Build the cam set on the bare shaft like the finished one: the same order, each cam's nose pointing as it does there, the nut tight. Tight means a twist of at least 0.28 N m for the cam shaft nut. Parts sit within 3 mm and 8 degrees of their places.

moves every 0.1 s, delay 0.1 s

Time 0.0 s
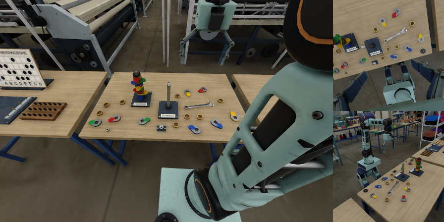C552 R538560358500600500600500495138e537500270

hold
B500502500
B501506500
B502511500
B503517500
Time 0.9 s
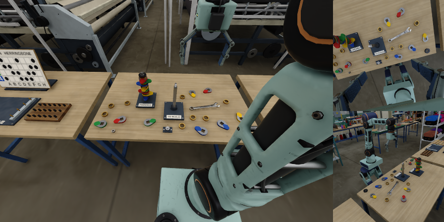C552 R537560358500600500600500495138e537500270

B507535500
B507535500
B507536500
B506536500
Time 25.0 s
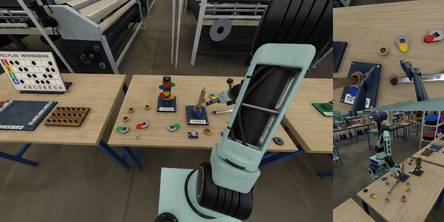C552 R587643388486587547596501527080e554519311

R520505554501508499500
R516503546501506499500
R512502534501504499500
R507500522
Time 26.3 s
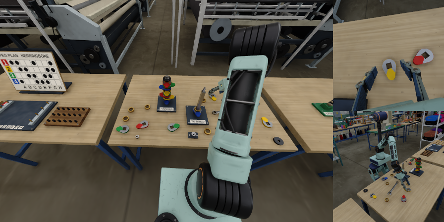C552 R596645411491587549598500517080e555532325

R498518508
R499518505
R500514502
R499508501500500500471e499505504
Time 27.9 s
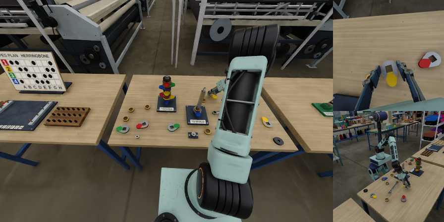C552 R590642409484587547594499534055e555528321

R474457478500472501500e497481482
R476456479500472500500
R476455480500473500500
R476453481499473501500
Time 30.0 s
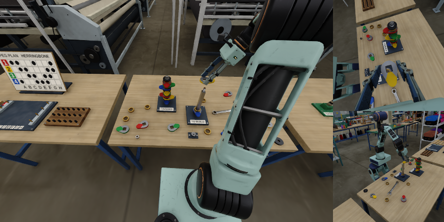C552 R556591380450587502504500600055e550513303

R499503479
R499507480
R499513487
R500518494e497502503
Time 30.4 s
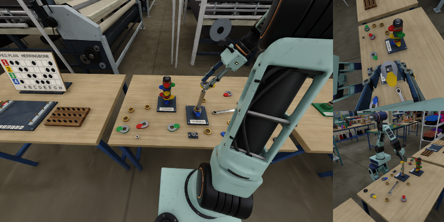C552 R556594372450587502504500600055e549509297

R500517499
R499515500
R500513500
R501515500
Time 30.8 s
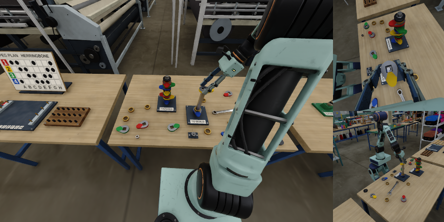C552 R556601371450587502504500600055e549510298

R500522500
R500531500
R500541500
R500545500
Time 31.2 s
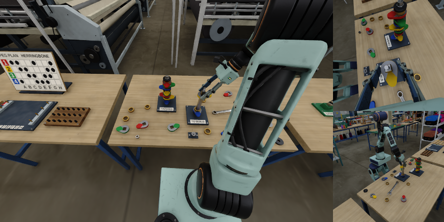C552 R556615371450587502504500600055e550513303

R500547500
R500545499
R500537499
R500527499e501510513
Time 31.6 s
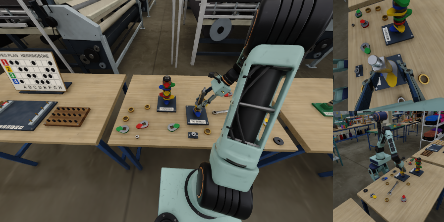C552 R556632371450586502504500600055e553518310

R500516500
R500510500
R500505500
R500502500
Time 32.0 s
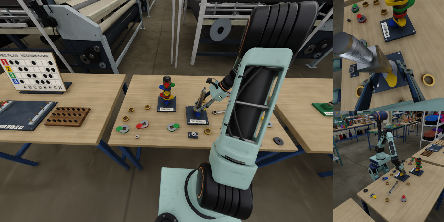C552 R556639371450587502504500600055e554521314

hold
hold
R500501500500500500517
hold
hold
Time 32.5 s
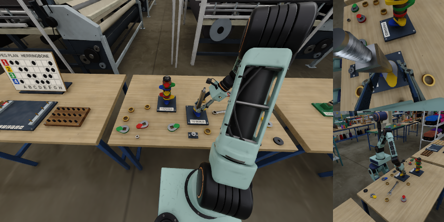C552 R556640371450587502504500600065e554521314

hold
hold
hold
R503497500
R510493501500502500500
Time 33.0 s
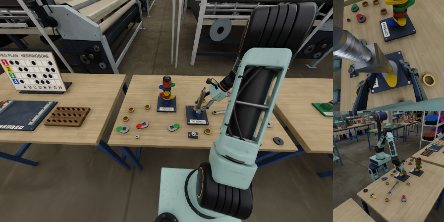C552 R556639371450587502504500600072e554521314

R520488507500505500500
R529486516500507500500
R535490528500509500496
R538498540500510500500
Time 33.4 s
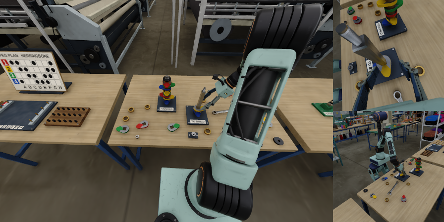C552 R568634378451587507514500599071e558523316

R531509546500510500494
R521518545500508500500
R510521538501507500500e507530523
R502519529501506500500
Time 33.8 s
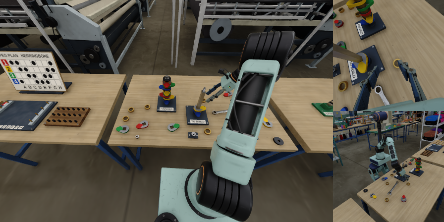C552 R577639394451587511524501597065e564534324

R498513518501504500500
R497508511
R498504505501502499500
hold
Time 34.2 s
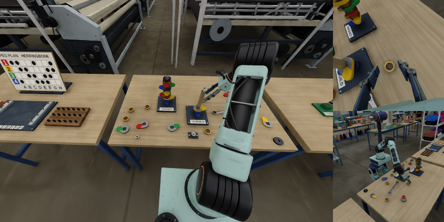C552 R577644402452587514529501596065e565542329

R500500500
hold
hold
hold
R497507500
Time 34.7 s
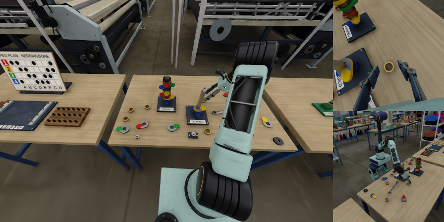C552 R577644402453587515530500595066e564541329

R494515501
R493520501
R496519500
R498514500
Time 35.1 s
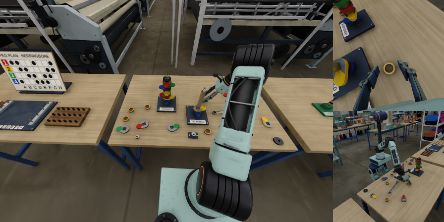C552 R574652402453587515530500595066e564544331

R500508500500500500471
R500503500
hold
hold
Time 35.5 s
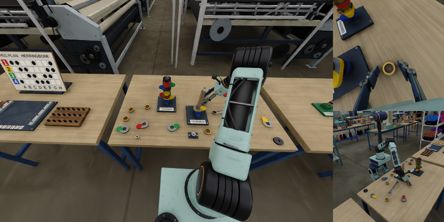C552 R574654402453587515530500595066e565545331

hold
hold
hold
hold
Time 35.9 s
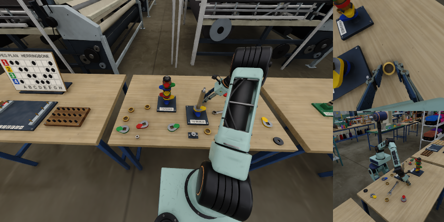C552 R574654402453587515530500595040e565545331

R500499500
R500493500
R500484499500499500500
R498471497500497500500
